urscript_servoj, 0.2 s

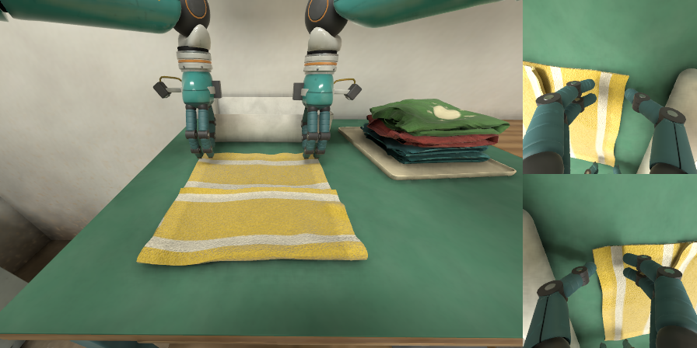R joints 90 36 -74 65 89 -86 -133, 555 -109 33, -12 0 -99, -99 -1 12, 38, tips 0 -28 146, 12 26 147, -12 27 147. L joints 85 36 -64 67 -98 92 47, 553 122 37, -13 0 -99, 99 1 -13, 41, tips 0 30 145, 12 -29 147, -12 -27 147. Torso joints 455. Base. Head 0 36. Camera 194 0 216, 81 0 -58, 0 -100 0
servoj([1.5743, 0.6220, -1.2987, 1.1276, 1.5603, -1.5074, -2.3283]) # right
rq_move(179) # right
set_thumb([0.000, -0.028, 0.146]) # right
set_index([0.012, 0.026, 0.147]) # right
set_middle([-0.012, 0.027, 0.147]) # right
servoj([1.4845, 0.6320, -1.1253, 1.1641, -1.7077, 1.6084, 0.8225]) # left
rq_move(172) # left
set_thumb([0.000, 0.030, 0.145]) # left
set_index([0.012, -0.029, 0.147]) # left
set_middle([-0.012, -0.027, 0.147]) # left
set_torso([0.455])
set_base([0.000, 0.000, 0.0000])
set_head([0.0016, 0.6206])

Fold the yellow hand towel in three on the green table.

servoj([1.5661, 0.6532, -1.3008, 1.2066, 1.5330, -1.4812, -2.2791]) # right
rq_move(178) # right
set_index([0.012, 0.027, 0.147]) # right
servoj([1.4692, 0.6573, -1.1270, 1.2326, -1.7320, 1.5836, 0.8620]) # left
rq_move(174) # left
set_thumb([0.000, 0.029, 0.146]) # left
set_index([0.012, -0.028, 0.147]) # left
set_head([0.0028, 0.6196])
